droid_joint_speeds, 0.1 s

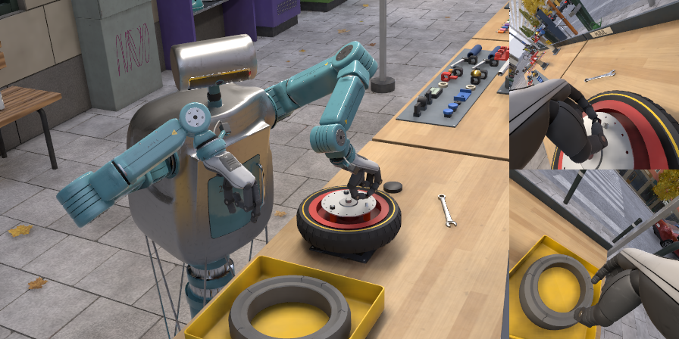R joints 122 64 -71 127 86 -97 61, 447 -259 272, 0 0 -100, 100 -1 0, 32, tips 16 15 124, 15 79 126, 6 44 74. L joints 135 12 -119 100 105 -100 155, 484 136 141, 0 0 -100, -17 -99 0, 2, tips 18 -34 107, 18 -58 108, 6 -44 63. Torso joints 224. Base. Camera 1420 -1164 1020, -64 63 -44, 72 69 -8

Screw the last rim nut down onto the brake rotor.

[0.00, 0.00, 0.00, 0.00, 0.00, 0.00, 0.00, 0.67, 0.000, 0.000, 0.000, 0.000, 0.000, 0.000, 0.000, 0.000, 0.000, -0.09, -0.01, -0.05, 0.03, -0.07, 0.07, 0.07, 1.00, 0.000, 0.000, 0.000, 0.000, 0.000, 0.000, 0.000, 0.000, 0.000, 0.000, 0.000, 0.000, 0.00]
